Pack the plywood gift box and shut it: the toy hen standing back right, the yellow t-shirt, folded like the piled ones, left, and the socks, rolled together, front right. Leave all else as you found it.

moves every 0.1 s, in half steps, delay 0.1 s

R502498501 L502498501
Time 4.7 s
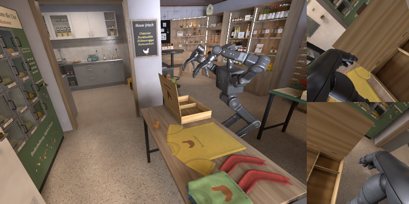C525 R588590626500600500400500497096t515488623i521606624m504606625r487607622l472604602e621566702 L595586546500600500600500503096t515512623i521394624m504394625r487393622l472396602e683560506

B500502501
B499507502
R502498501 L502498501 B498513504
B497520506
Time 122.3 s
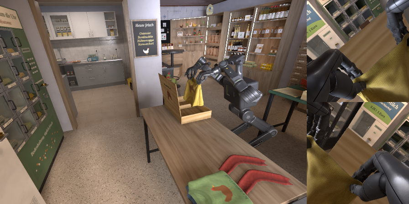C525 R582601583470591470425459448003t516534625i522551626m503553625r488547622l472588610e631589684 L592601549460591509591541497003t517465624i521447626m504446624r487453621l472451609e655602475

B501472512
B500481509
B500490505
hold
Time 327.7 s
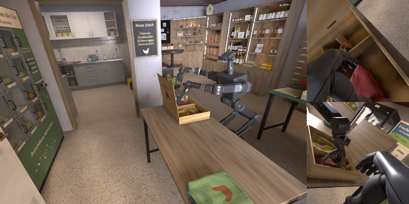C525 R579640690484585450474447419062t515508624i521585625m504585625r488586621l472588609e656629769 L569680619511599503596489526078t515500625i521407626m504407625r487406622l472405607e641625563

L500496497497500510500
hold
L501498498500500503500
hold
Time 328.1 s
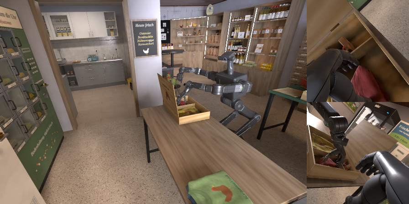C525 R579640690484585450474447419062t515508624i521585625m504585625r488586621l472588609e656629769 L569679619505600501596495526078t515500625i521407626m504407625r487406622l472405607e641624562

hold
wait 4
L501486498500500503500
L501474498499502507500
L501460496498502512500e504474495
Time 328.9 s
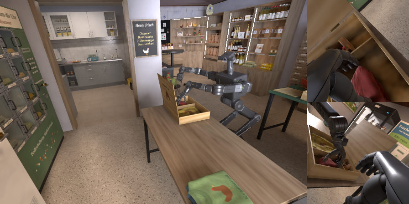C525 R579640690484585450474447419062t515508624i521585625m504585625r488586621l472588609e656629769 L569678618504600501597496526078t515500625i521407626m504407625r487406622l472405607e642623562

L501454496497502513500
L502448494497504513500
L504450495498506509500
L504448493499506507500
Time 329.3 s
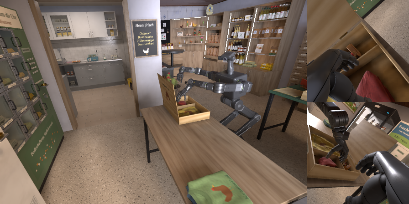C525 R579640690484585450474447419062t515508624i521585625m504585625r488586621l472588609e656629769 L568670618496600499597504523078t515500625i521407626m504407625r487406622l472405607e643618559

L505450494498506506500
L505450494499504507500
L505450494499506507500
L506450492499506507500e509470492
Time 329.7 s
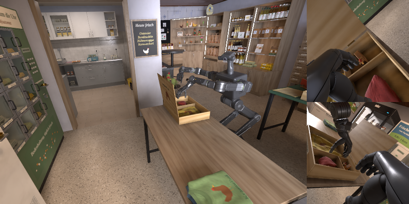C525 R579640690484585450474447419062t515508624i521585625m504585625r488586621l472588609e656629769 L568660617491600499598509520078t515500625i521407626m504407625r487406622l472405607e645614557

L508450491498506506500e511472491
L508460491498504506500e508478494
L505470494
L503482497500502503500
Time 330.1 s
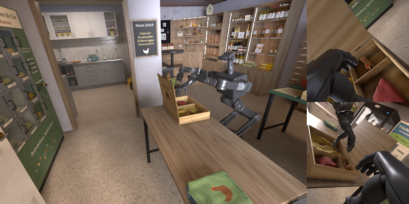C525 R579640690484585450474447419062t515508624i521585625m504585625r488586621l472588609e656629769 L569651615487599497598513516078t515500625i521407626m504407625r487406622l472405607e647609555

hold
L503498497
hold
hold
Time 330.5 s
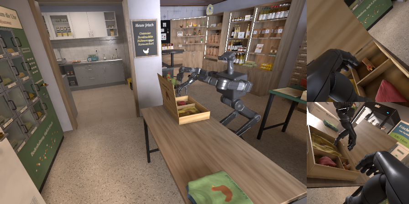C525 R579640690484585450474447419062t515508624i521585625m504585625r488586621l472588609e656629769 L569650615486599498598514515078t515500625i521407626m504407625r487406622l472405607e647609555

R504494498 L503494500
R504484498e500492500 L503484500e497510503
R506470499e503480500 L504470501e498510506
R506458499500500503500e501468498 L506458499e501504508
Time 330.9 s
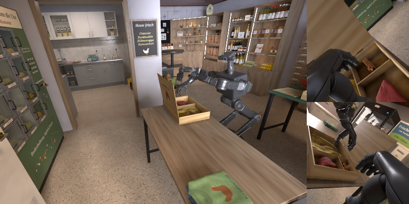C525 R579637690484585450474447419062t515508624i521585625m504585625r488586621l472588609e657627769 L569647615486599498598514516078t515500625i521407626m504407625r487406622l472405607e647610555

R506450499e500466497 L504448498499500502500e504496511
R503452500e497468497 L504452498e505492512
R501458498e497470497 L503458500e505486512
R501466498e500470497 L501468498e507484511
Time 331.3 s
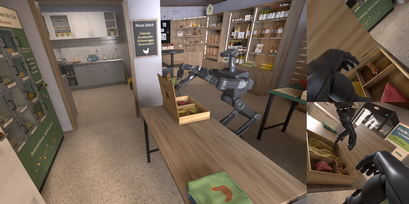C525 R579628690483585450475447419062t515508624i521585625m504585625r488586621l472588609e657621769 L570638615486599497598514515078t515500625i521406626m504407625r487406622l472405607e648608557

R503462497e500470497 L501466498e507480511
R504464498e500468497 L503464497e507480511
R504462498e500468497 L504462498e507478511
R501462498e500470497 L503464500e507478511
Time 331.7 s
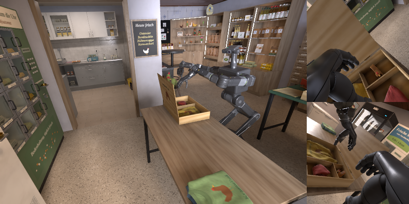C525 R579622690483585450475447419062t515508624i521585625m504585625r488586621l472588609e657614769 L570631615486599497598514515078t515500625i521406626m504407625r487406622l472405607e649604559

R501462498e498472496 L501464498e507478511
R501464498e500468497 L501464498e507476511
R501464498e501468498 L503464500e507474511
R503462497e500470497 L503462500e507476511
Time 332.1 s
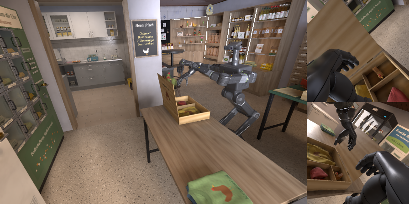C525 R579614690483585450475447419062t515508624i521585625m504585625r488586621l472588609e656608768 L570624615486599497598514515078t515500625i521406626m504407625r487406622l472405607e650599560

R503462497e500468497 L503462497e507476511
R501456498e500466497 L503458497e505472512
R501458498e498466496 L501460498e505472512
R501458498e498466496 L501458498e504472514
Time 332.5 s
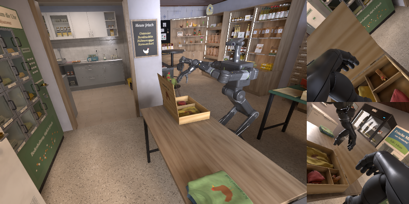C525 R579607690483585450475447419062t515508624i521585625m504585625r488586621l472588609e656601767 L570617615486599497598514515078t515500625i521406626m504407625r487406622l472405607e652594562

R501456498e498464496 L501454498e504470514
R503452497e497466495 L503454500e504470514
R503452497e497466495 L503454497e503470513
R501454498500500500500e497468495 L503456497501500498500e503474513
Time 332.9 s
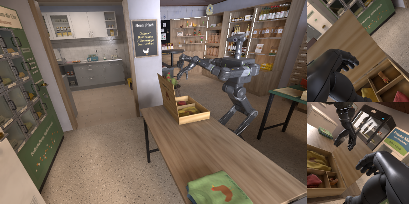C525 R579598690483585450475447419062t515508624i521585625m504585625r488586621l472588609e656595766 L569608615486599497598514515078t515500625i521406626m504407625r487406622l472405607e653588565

R501458498e497472495 L503458497e501478514
R504464498e497476495 L503464500e500482516
R504470498501500498500e499478494 L503470500e501486514
R504480498e497492495 L501482498e501498514
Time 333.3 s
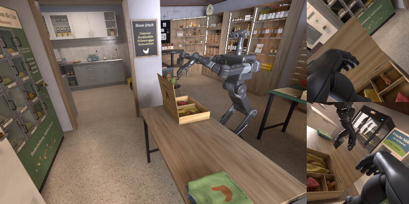C525 R579591690484585450474447419062t515508624i521585625m504585625r488586621l472588609e655589765 L569601615487599498598513515078t515500625i521406626m504407625r487406622l472405607e653584567

Re497504495 Le500506513
R501498498500500500500
L504496498
hold
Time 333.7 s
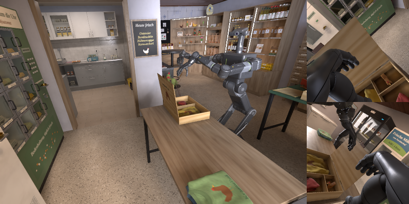C525 R578590690484585450474447419062t515508624i521585625m504585625r488586621l472588609e655590764 L569600615487599498598513515078t515500625i521406626m504407625r487406622l472405607e653585568

hold
hold
R504496498 B506499500
B518499499
B531500499
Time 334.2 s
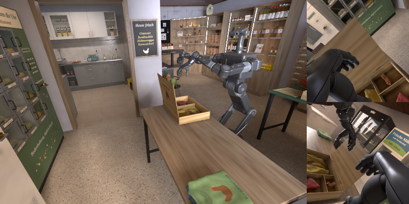C525 R578590690484585450474447419062t515508624i521585625m504585625r488586621l472588609e652590764 L569600615486599498598514515078t515500625i521406626m504407625r487406622l472405607e650585567

B535500499
B531500499
B518500499
hold
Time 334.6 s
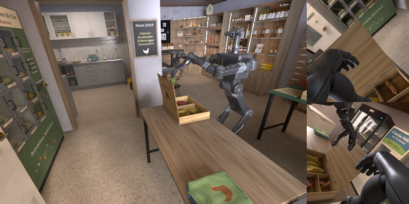C525 R563591686484585450474448419062t515508624i521585625m504585625r488586621l472588609e640590760 L553601611487599498598513515078t515500625i521406626m504407625r487406622l472405607e638585564

hold
hold
hold
hold
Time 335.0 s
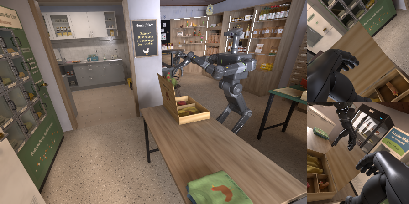C525 R567589687483585450474447419062t515508624i521585625m504585625r488586621l472588609e642590761 L557599612486599498598514515078t515500625i521406626m504407625r487406622l472405607e639585564

hold
hold
hold
hold
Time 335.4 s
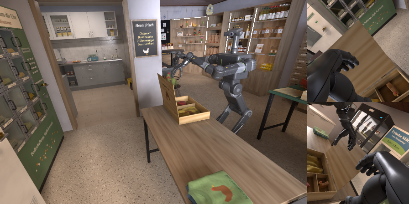C525 R564591686484585450474447419062t515508624i521585625m504585625r488586621l472588609e641590761 L554601611487599498598513515078t515500625i521406626m504407625r487406622l472405607e638585564

hold
L496484486501502506500m500501500r500501500l500505502
L486472473499504510500t500494500i500505500m500507500r500506500l500511502
L479458459500508516500t500489500i500510500m500512500r500512500
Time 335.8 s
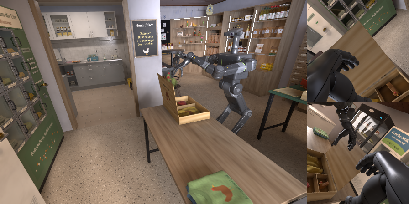C525 R565590687484585450474447419062t515508624i521585625m504585625r488586621l472588609e641590761 L554598610484599498598516514078t515500625i521407626m504407625r487407622l472408608e639584562

L477452452499510520500t500489500i500510500m500512500r500512500l500507500
L474450447498510522500t500489500i500510500m500505500r500510500l500505500
L472454446498510522500t500497500i500504500m500505500
L470460446500510521500t500497500i500504500
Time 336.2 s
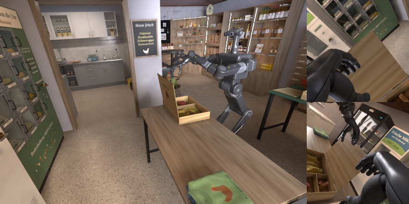C525 R565590686484585450474447419062t515508624i521585625m504585625r488586621l472588609e641590761 L548590601472596498596528508053t515487625i521419626m504419625r487420622l472419609e641583556

L468466445500510521500t500502500i500501500m500501500
L465474442499510520500t500493499i500505499m500501499
L463476441499510520500t500499500i500502500m500501500
L463478441500508518500t500494500i500503500m500503500
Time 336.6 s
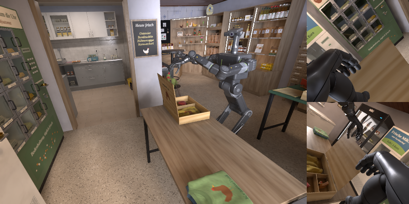C525 R565590686484585450474447419062t515508624i521585625m504585625r488586621l472588609e641590761 L540584590459591500591541501047t515484624i520423625m504422625r487422622l472420609e643584551

L461480441502508517500t500501500i501499500m500501500
L459484440502508517500
L461488441500508516500i500499500m500499500
L466492451500508513500
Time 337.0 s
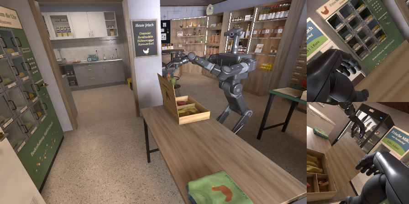C525 R565590686484585450474447419062t515508624i521585625m504585625r488586621l472588609e641590761 L532580579449586503586551496046t515484624i521423625m504423625r487422622l472420609e644583549

L474494463501506511500
L488496480
L499496492
hold
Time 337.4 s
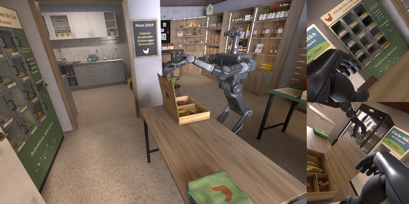C525 R565590686484585450474447419062t515508624i521585625m504585625r488586621l472588609e641590761 L526579572444583505582556493046t515484624i521423625m504423625r487422622l472420609e644583549

hold
L500504500
L496514499
L490524499
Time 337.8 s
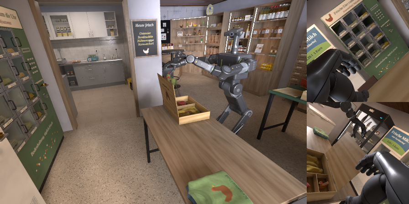C525 R565590686484585450474447419062t515508624i521585625m504585625r488586621l472588609e641590761 L526580573444583505582556493046t515484624i521423625m504423625r487422622l472420609e644583550

L487528497
L487528497
L487528497
L486528498500500500500
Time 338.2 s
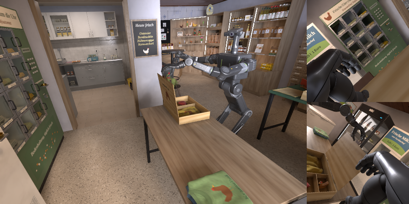C525 R565590686484585450474447419062t515508624i521585625m504585625r488586621l472588609e641590761 L523587572444583505582556493046t515484624i521423625m504423625r487422622l472420609e643585552

L487528497
L491522498
L494516498
L498508499500500500500
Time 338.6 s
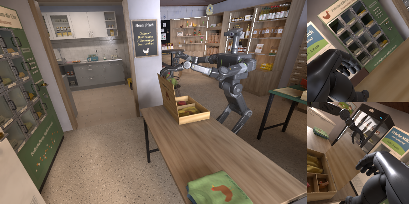C525 R565590686484585450474447419062t515508624i521585625m504585625r488586621l472588609e641590761 L520592572444583505583556493046t515484624i521423625m504423625r487422622l472420609e641586555

L501502498
hold
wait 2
Lt500494500i500506500m500505500r500506500l500506500
Lt500489500i500511500m500511500r500511500l500512500
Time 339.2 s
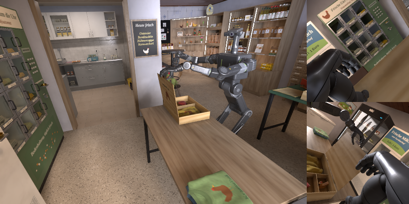C525 R565590686484585450474447419062t515508624i521585625m504585625r488586621l472588609e641590761 L520592572444583505583556493044t515483624i521424625m504424625r487423622l472421609e641586556

Lt500492500i500508500m500508500r500508500l500508500
Lt501491499i500504499m500502499r500505500l501505500
Lt500501500i500502500m500502500r500502500l501502500
Lt500498500i500503500m500503500r500503500l500502500
Lt500494499i500504500m500502500
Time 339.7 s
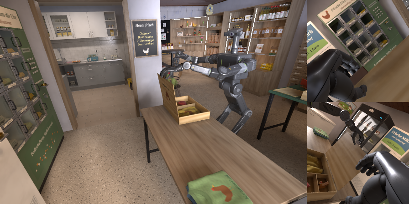C525 R565590686484585450474447419062t515508624i521585625m504585625r488586621l472588609e641590761 L520592572444583505583556493027t515474624i521433625m504432625r487432622l473431609e641586556

Lt502479494i500511497m500505498l500501500
Lt500501500i501500500m499500500
Lt500495499i500504499m500502500r500505500l500506500
Lt499499500i500503500
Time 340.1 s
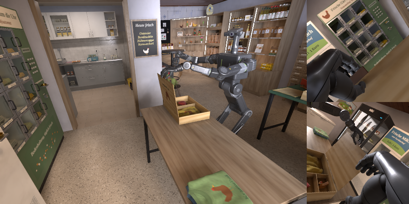C525 R565590686484585450474447419062t515508624i521585625m504585625r488586621l472588609e641590761 L520592572445583505583556493016t516467623i521437625m504435624r487434622l472432609e641586556

Lr500505500l500505500
Lt499502500i500501500
hold
Lt500501501i500502500r500502500l500501500
Li500501500
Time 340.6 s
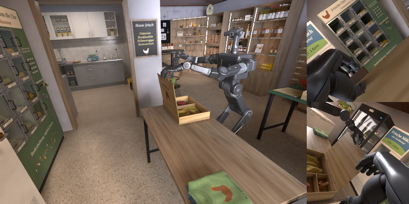C525 R565590686484585450474447419062t515508624i521585625m504585625r488586621l472588609e641590761 L520592572444583505583556493017t516469624i521437625m504436624r487442622l472439609e641586556

Lt500501501
Lm500500501l500501500
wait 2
L507498498t500501500
L511498499e503500490
L514496502i500501500e507500485
L516496500t499501500
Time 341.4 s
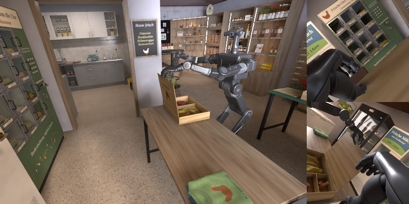C525 R565590686484585450474447419062t515508624i521585625m504585625r488586621l472588609e641590761 L520592572445583505583556493018t516470624i521437625m504436625r487442622l472440609e642586554

L516496500
L516496500m500501500r500501500l500501500
L516496503
L516496503499500502500
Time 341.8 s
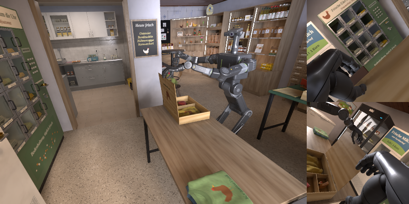C525 R565590686484585450474447419062t515508624i521585625m504585625r488586621l472588609e641590761 L523592573444583505583556493018t515471624i521438625m504436625r487442622l472440609e643587551

L516496503t500499500
L516496500
L516496500t500501500i500497500m500498500r500491500l500491500
L516496503t500501500
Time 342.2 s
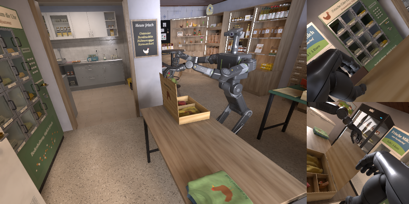C525 R565590686484585450474447419062t515508624i521585625m504585625r488586621l472588609e641590761 L525592573444583504582556493018t515470624i521438625m504437625r487443622l472440609e645589549

L516496503r500493500l501493500
L516496503502500501500t500501500
L513496500
hold
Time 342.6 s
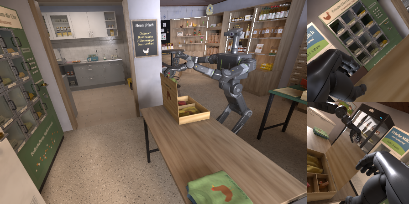C525 R565590686484585450474447419062t515508624i521585625m504585625r488586621l472588609e641590761 L528591574444582505582557493021t515471624i521435625m504435625r487434622l473432609e646591547

hold
L506498499
L514496502
L527494505
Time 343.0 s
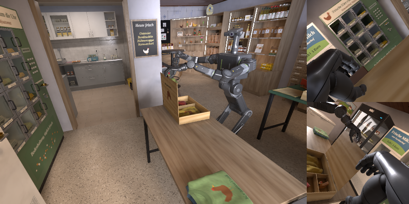C525 R565590686484585450474447419062t515508624i521585625m504585625r488586621l472588609e641590761 L529591575444582505582557493022t515472624i521435625m504435625r487434622l473432609e647591546

L539494509500500503500
L548496511
L551498511500500503500
L551500511500500503500
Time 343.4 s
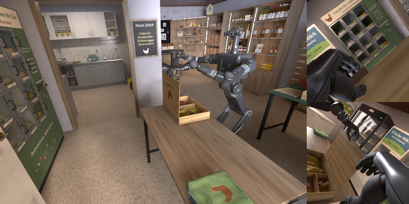C525 R565590686484585450474447419062t515508624i521585625m504585625r488586621l472588609e641590761 L537591577442581505581558493022t515472624i521435625m504435625r487434622l473432609e651596541

L551502511501500506500
L551504511
L551506511500500503500
L552506512502500504500
